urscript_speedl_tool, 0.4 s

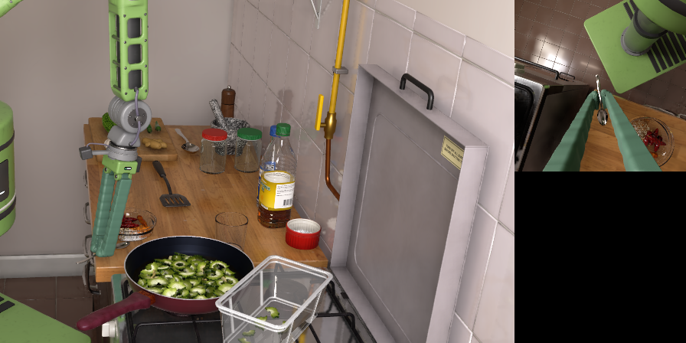R -277 865 1623, -15 98 -12, -64 0 77, 4. Camera 906, 3 37 93, 100 -9 0

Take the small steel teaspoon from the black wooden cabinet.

speedl(in_tool([-0.008, -0.001, 0.039, 0.00, 0.00, 0.00]), a=5)
rq_move(255)
